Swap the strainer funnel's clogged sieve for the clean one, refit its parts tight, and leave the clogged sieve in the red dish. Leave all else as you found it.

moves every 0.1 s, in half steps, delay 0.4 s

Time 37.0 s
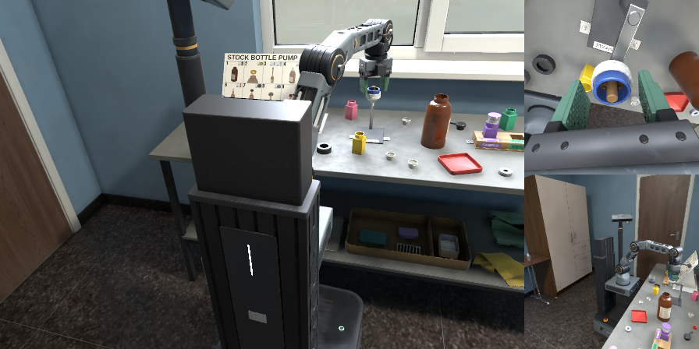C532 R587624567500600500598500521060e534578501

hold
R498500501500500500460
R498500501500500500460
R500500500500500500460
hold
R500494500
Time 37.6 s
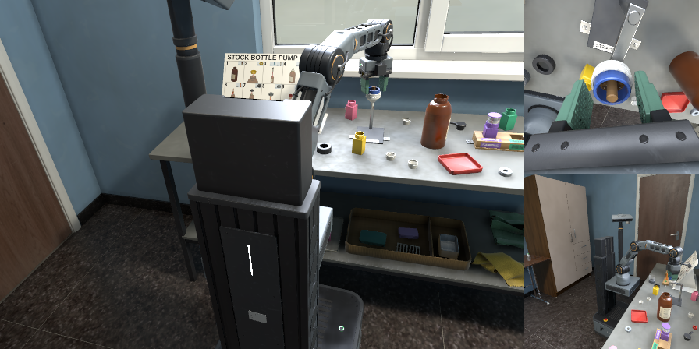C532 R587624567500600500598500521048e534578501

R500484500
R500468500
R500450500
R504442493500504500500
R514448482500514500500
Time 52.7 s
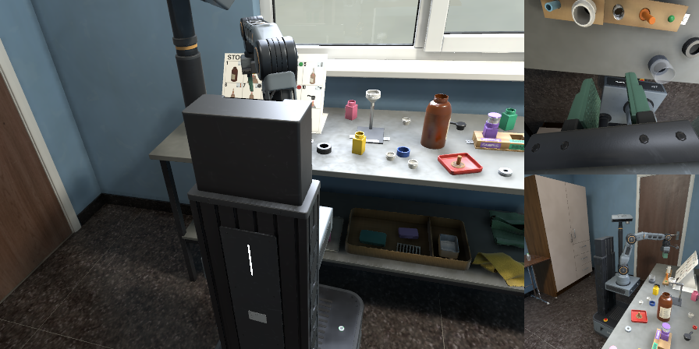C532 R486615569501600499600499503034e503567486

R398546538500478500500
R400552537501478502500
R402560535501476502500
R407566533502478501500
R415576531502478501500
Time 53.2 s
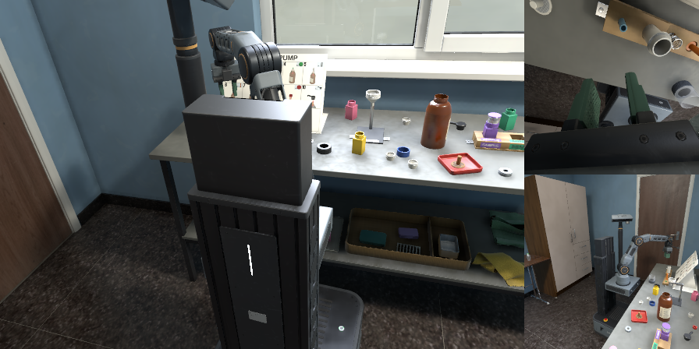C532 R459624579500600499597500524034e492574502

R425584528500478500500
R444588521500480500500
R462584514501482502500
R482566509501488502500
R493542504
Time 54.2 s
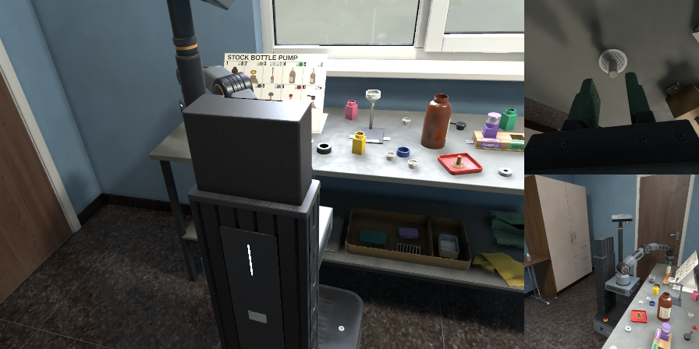C532 R426657591500600500584500554034e471599521

R503512510
R502526508
R501536502
R500532500
R500522500
R500512500
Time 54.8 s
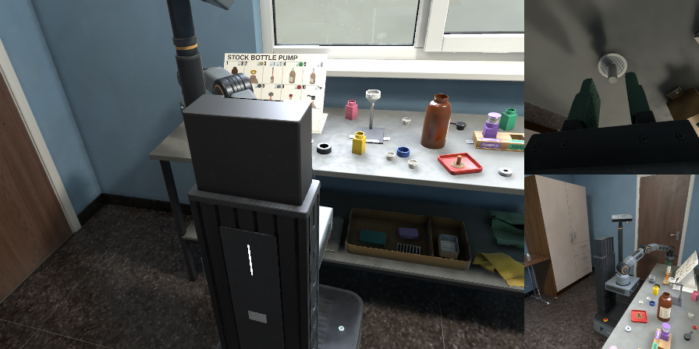C532 R426659592500600500584500554034e471600522

hold
hold
R500498500500500500466
hold
hold
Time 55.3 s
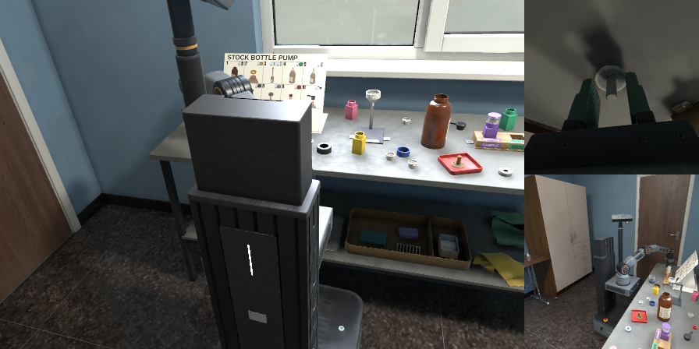C532 R426665593500600500584500554034e471601523

hold
hold
hold
hold
hold
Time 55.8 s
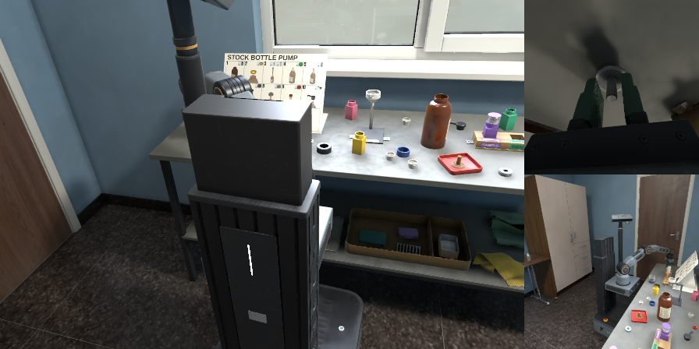C532 R426665593500600500584500554021e471602523

R502498499
R502488499
R502472499
R504446501500504500500
R514424498500512500500
R534408497500518500500
R556406493500520500500
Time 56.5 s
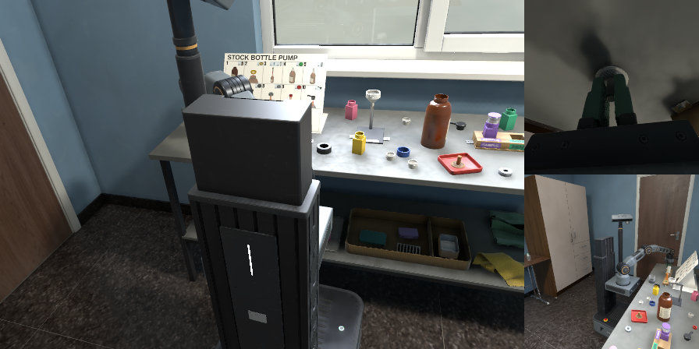C532 R426665593500600500584500554011e471601522

R576414490500522500500
R588424487500522500500
R594434487499522498500
R596440487499522498500
R600446488500522500500
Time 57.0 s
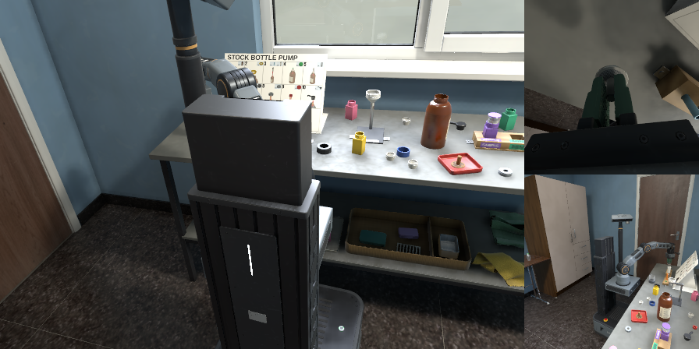C532 R432646592500600500590500545011e476594519

R604452487500522500500
R606456486500522500500
R608460486498522499500
R610462485498522499500
R608466486499522498500
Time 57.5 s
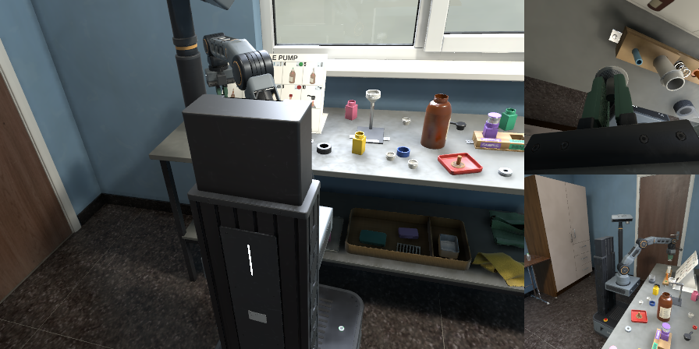C532 R457628588500600500597500526011e489580509

R610468485500524500500
R612470485500524500500
R612474487499522498500
R612476485499522498500
R612478485500522500500
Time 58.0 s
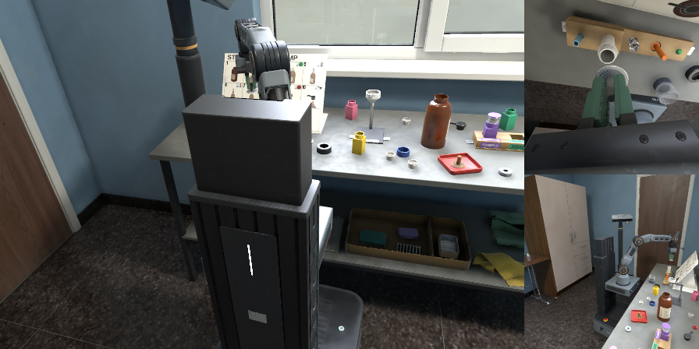C532 R485618583500600500600500506011e500573500

R612480485500522500500
R614482486499522498500
R612486487499522498500
R614490486499522498500
R612492485499522498500
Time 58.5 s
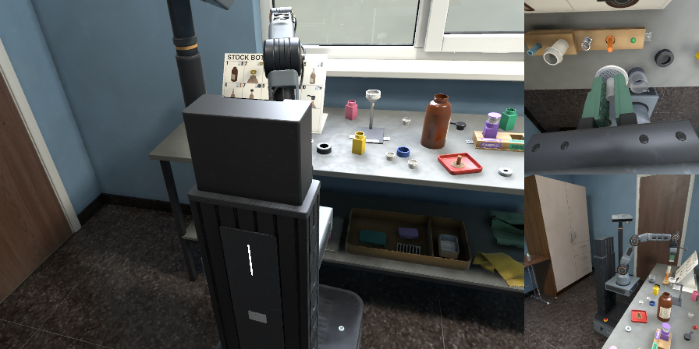C532 R514611578499600500599501485011e509570495

R614494486500522500500
R616498486500522500500
R614504486499522498500
R614508484499522498500
R610518485500522500500
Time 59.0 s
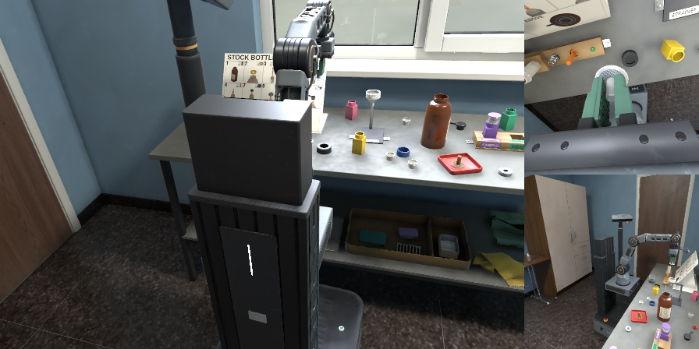C532 R544607574500600500594500465011e516570495

R604528487500522500500
R584540490499520498500
R558546493501516498500
R530540496
R512530499
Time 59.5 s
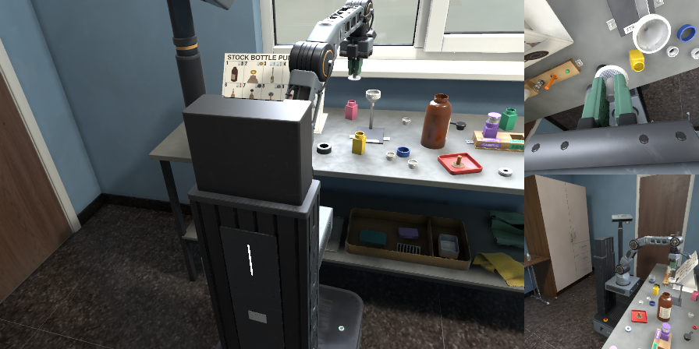C532 R573609569499600500585501447011e528575500

R500514500500500500500
hold
hold
hold
R500504500
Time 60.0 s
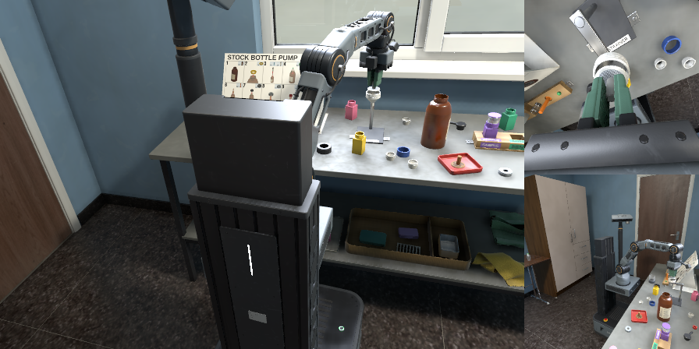C532 R587619567500600500578500438011e534578501

R500506500
R500506500500494500500
R500506500500488500500
R500508500500482500500
R500508500500480500500
R500504500500486500500
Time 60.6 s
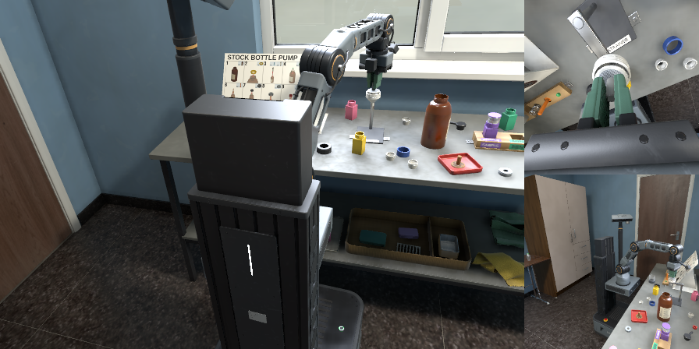C532 R587620567500600500578500438011e534578501

hold
hold
R500506500
R500512500
R500512500
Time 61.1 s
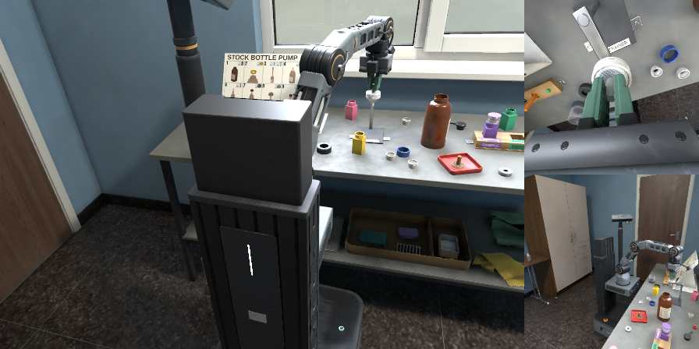C532 R587622567500600500586500449011e534578501

R500506500500500500523
R500502500
hold
hold
hold
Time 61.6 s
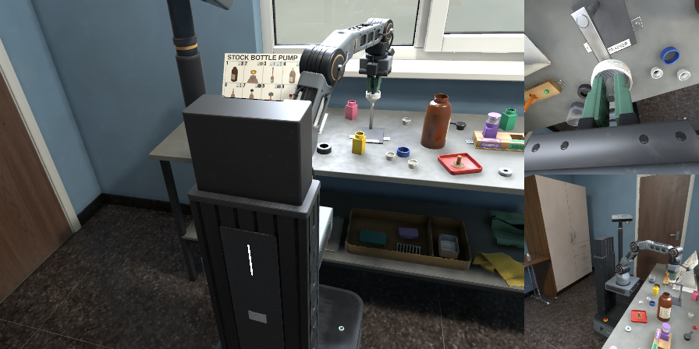C532 R587623567500600500586500449011e534578501

hold
hold
hold
R500488500
R499472498500500500526
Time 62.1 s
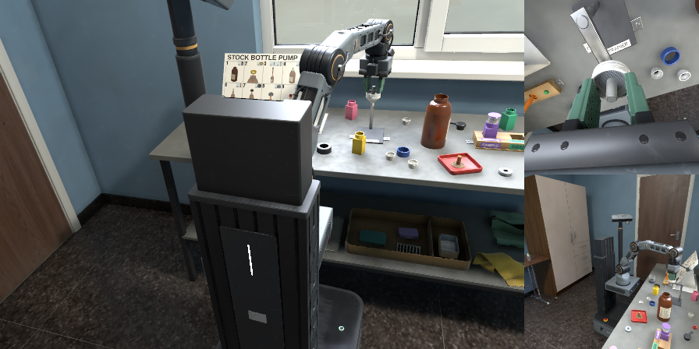C532 R587624567500600500586500449034e534578501

R504454493500502500500
R512444482500504500500
R532450456500508500500
R548472431500510500500
R558504414500510500500
R556536415500510500500
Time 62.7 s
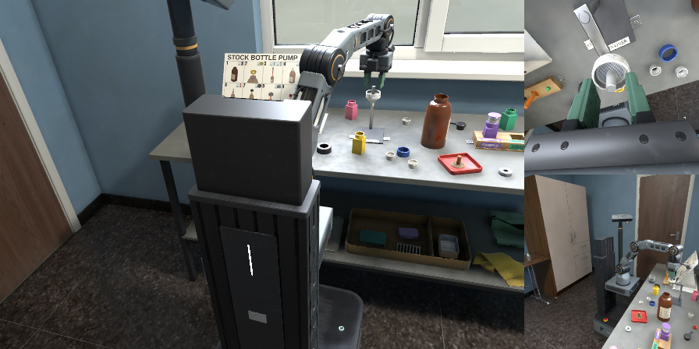C532 R587618566500600500586500449034e534578501

R552564422498510501500
R543582435498510501500
R534596449499510498500
R527600460499510498500
R519606472500510500500
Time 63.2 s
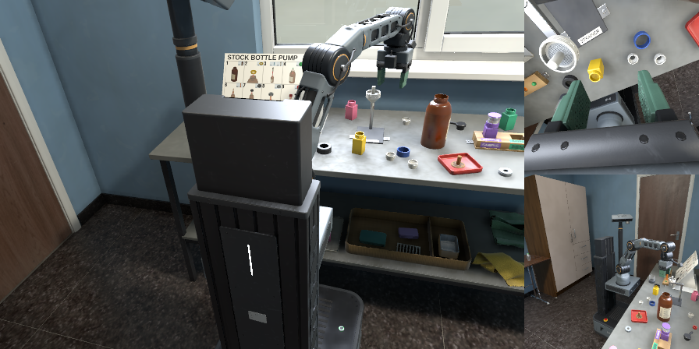C532 R598615549500600501581501442060e536575493

R513610480500510500500
R507602488500510500500
R504588491500508500500
R501564496500506500500
R499540498
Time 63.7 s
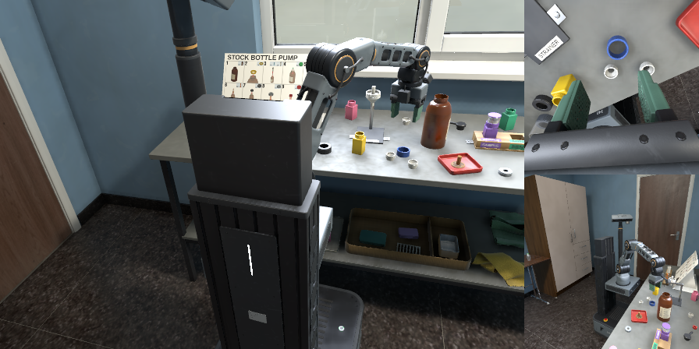C532 R607640536500600500576500435060e538575489

R500518500
hold
hold
hold
R501510502
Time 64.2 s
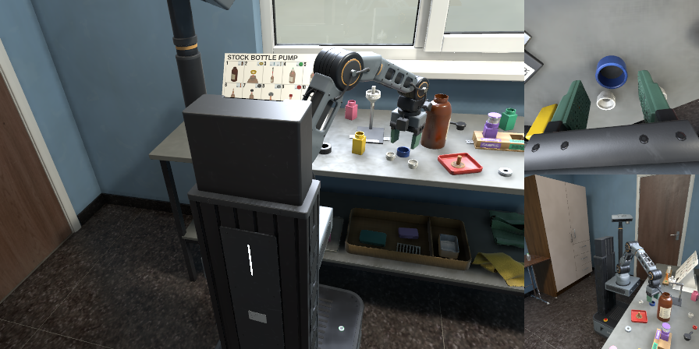C532 R608660534499600500571501430060e543578491

R500522500
R498530501
R498526501
R500516500
hold
hold
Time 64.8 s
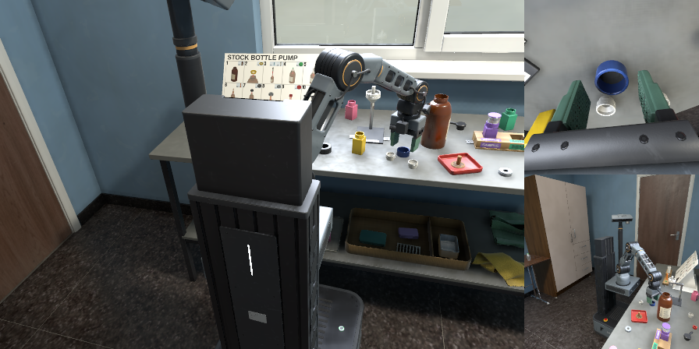C532 R608663534500600500571500430060e544578491

R500500500500500500460
R500500500500500500460
R500500500500500500460
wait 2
R500500500500500500460
R500500500500500500460
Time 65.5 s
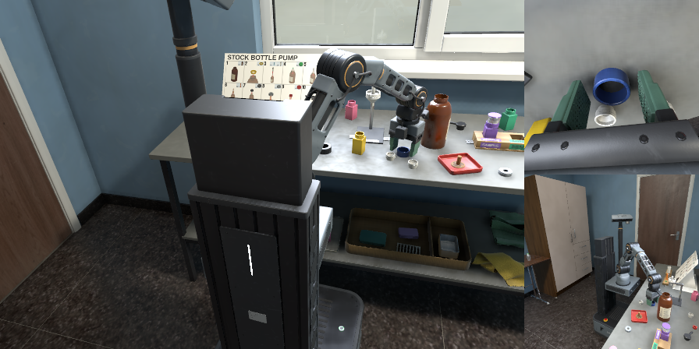C532 R608667534500600500571500430060e545579492

R500500500500500500490
R500498500500500500490
R500488500500500500490
R501472502
R499446502
R497424505500498500500
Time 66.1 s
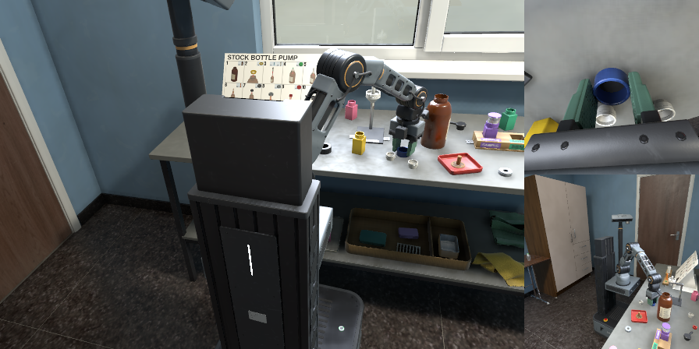C532 R608667534500600500571500430041e545579492

R493404512500496500500
R487398520500496500500
R481394530500496500500
R477398537500496500500
R471402547500496500500
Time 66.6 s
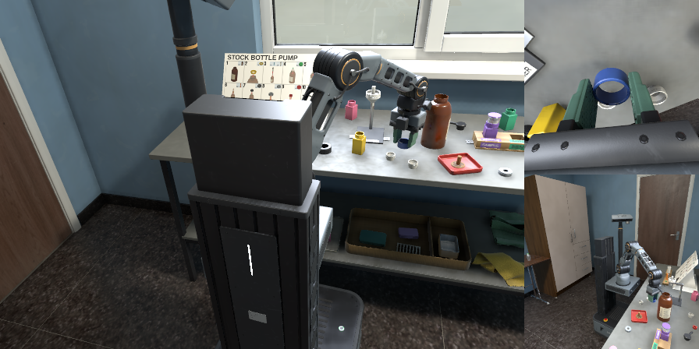C532 R608656534500600500572500430040e542577490

R466408551500496500500
R462412558500496500500
R457418565500496500500
R455434570500496500500
R453448573501496502500
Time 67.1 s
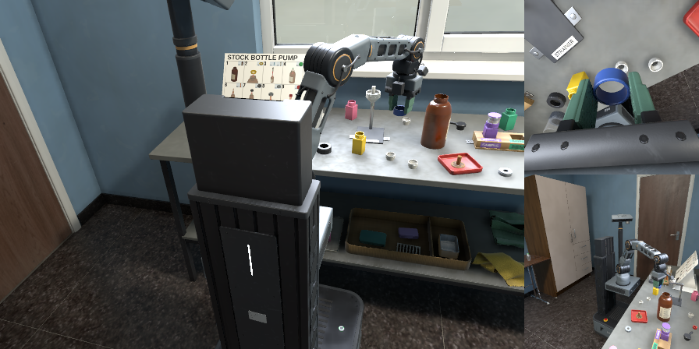C532 R602629543500600500575500433040e536574490

R457480563501496502500
R468512550
R482542527500498500500
R493556512
R499550502
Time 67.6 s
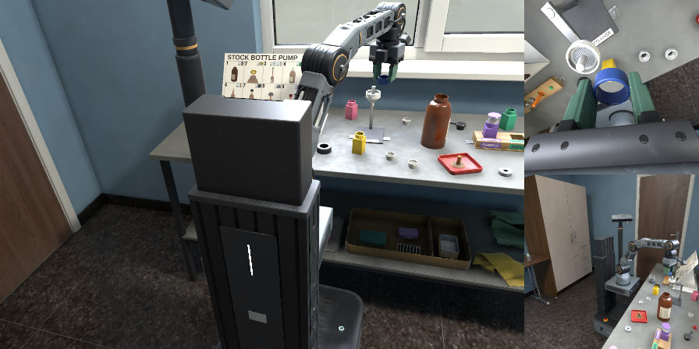C532 R591609560500600500577500436040e536577498

R500532500
hold
R499504498
hold
R500500500
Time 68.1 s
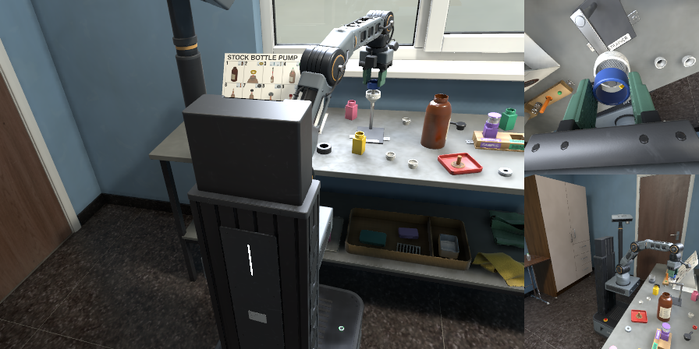C532 R587618567500600500578500437040e534578501

hold
R500502500
R500506500500498500500
R500506500500494500500
R500506500500488500500
R500508500500482500500
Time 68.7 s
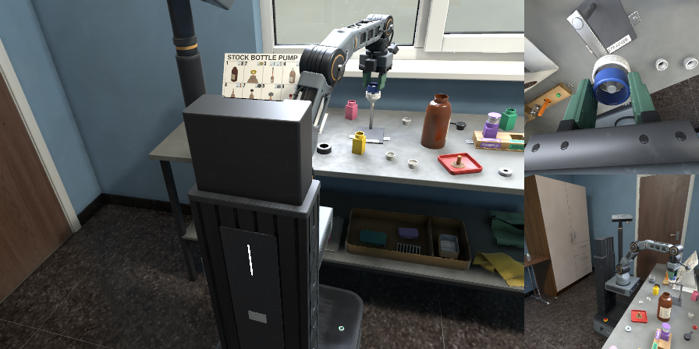C532 R587620567500600500578500437040e534578501

R500508500500480500500
R500504500500486500500
hold
R500500500
hold
